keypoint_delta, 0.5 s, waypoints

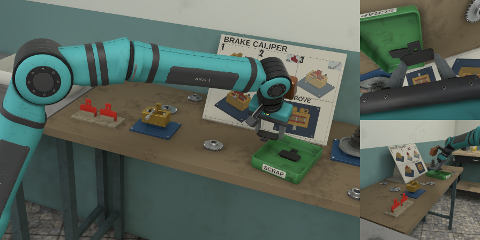R 293 605 1117, 18 90 40, -87 -4 49, 61. Camera 699, 2 46 89, 100 -5 0

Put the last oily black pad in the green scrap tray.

R553520474488503500513497501
